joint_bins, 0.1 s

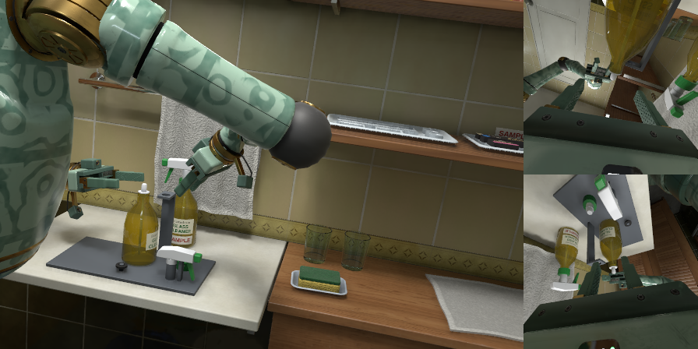R joints 55 51 -69 100 -103 66 108, 443 -146 1066, 5 63 -77, -100 1 -6, 37. L joints 20 8 -18 63 142 -88 -77, 448 19 1043, 11 -98 15, 99 10 -4, 89. Torso joints 501. Base. Camera -447 -712 1369, 89 40 -24, 43 -89 13

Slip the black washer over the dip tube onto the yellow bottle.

129 127 123 132 120 125 112 84 123 135 124 138 127 138 151 255 128 128 128 128
